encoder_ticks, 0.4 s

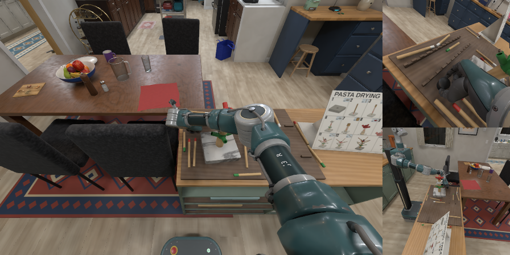R joints 76 5 -111 62 50 -83 146, 648 -9 39, 24 9 -97, 35 -94 0, 17, tips 15 24 124, 16 68 125, 7 44 67, -10 40 59, -21 40 53. Torso joints 751. Base. Head 0 50. Camera 132 -1 668, 64 0 -77, 0 -100 0
2916,2102,788,2758,2622,1104,3709,17,15,24,124,16,68,125,7,44,67,-10,40,59,-21,40,53,751,0,0,2048,2048,2617

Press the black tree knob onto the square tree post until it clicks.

3019,2185,820,2929,2658,1037,3685,2,19,61,109,21,32,109,7,44,63,-11,42,57,-21,41,51,753,0,0,2048,2046,2617
